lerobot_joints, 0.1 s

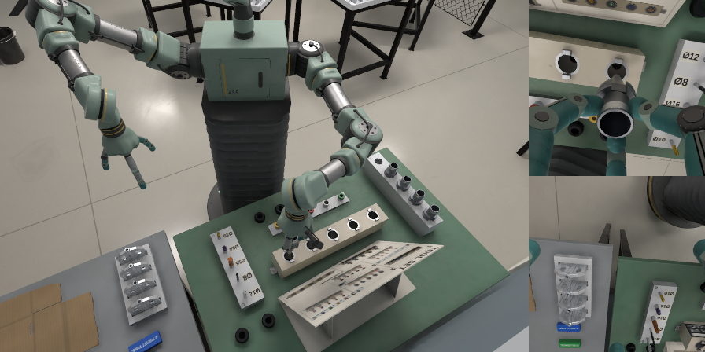R joints -24 134 20 118 -79 75 107, 397 -336 318, 0 0 -100, 0 100 0, 142, tips 0 -82 147, 71 41 147, -71 41 147. L joints 85 22 -79 74 -138 120 -16, 593 130 211, 0 0 -100, 90 -44 0, 25, tips 0 20 146, 19 -11 146, -16 -10 146. Torso joints 415. Base. Camera 980 32 1044, -59 2 -80, 3 100 1
{"right_j1.pos": -24.3, "right_j2.pos": 133.9, "right_j3.pos": 19.8, "right_j4.pos": 118.2, "right_j5.pos": -78.7, "right_j6.pos": 74.8, "right_j7.pos": 106.8, "right_grip.pos": 100, "right_thumb_x.pos": 0.0, "right_thumb_y.pos": -81.8, "right_thumb_z.pos": 146.7, "right_index_x.pos": 70.7, "right_index_y.pos": 40.8, "right_index_z.pos": 146.7, "right_middle_x.pos": -70.7, "right_middle_y.pos": 40.8, "right_middle_z.pos": 146.7, "left_j1.pos": 85.3, "left_j2.pos": 21.9, "left_j3.pos": -78.9, "left_j4.pos": 73.5, "left_j5.pos": -138.3, "left_j6.pos": 120.4, "left_j7.pos": -16.4, "left_grip.pos": 17, "left_thumb_x.pos": 0.0, "left_thumb_y.pos": 19.9, "left_thumb_z.pos": 145.8, "left_index_x.pos": 19.2, "left_index_y.pos": -11.0, "left_index_z.pos": 146.4, "left_middle_x.pos": -16.3, "left_middle_y.pos": -9.9, "left_middle_z.pos": 146.0, "t1.pos": 415.0, "forward.pos": 0.0, "left.pos": 0.0, "turn_left.pos": 0.0}

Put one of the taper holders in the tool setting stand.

{"right_j1.pos": -24.3, "right_j2.pos": 133.8, "right_j3.pos": 19.8, "right_j4.pos": 118.2, "right_j5.pos": -78.7, "right_j6.pos": 74.8, "right_j7.pos": 106.8, "right_grip.pos": 100, "right_thumb_x.pos": 0.0, "right_thumb_y.pos": -81.8, "right_thumb_z.pos": 146.7, "right_index_x.pos": 70.7, "right_index_y.pos": 40.8, "right_index_z.pos": 146.8, "right_middle_x.pos": -70.7, "right_middle_y.pos": 40.8, "right_middle_z.pos": 146.8, "left_j1.pos": 84.8, "left_j2.pos": 21.8, "left_j3.pos": -78.9, "left_j4.pos": 73.3, "left_j5.pos": -138.5, "left_j6.pos": 120.0, "left_j7.pos": -16.3, "left_grip.pos": 7, "left_thumb_x.pos": 0.0, "left_thumb_y.pos": 1.0, "left_thumb_z.pos": 135.9, "left_index_x.pos": -7.1, "left_index_y.pos": 4.6, "left_index_z.pos": 129.4, "left_middle_x.pos": 8.0, "left_middle_y.pos": 4.2, "left_middle_z.pos": 130.1, "t1.pos": 415.1, "forward.pos": -0.1, "left.pos": 0.1, "turn_left.pos": 0.0}
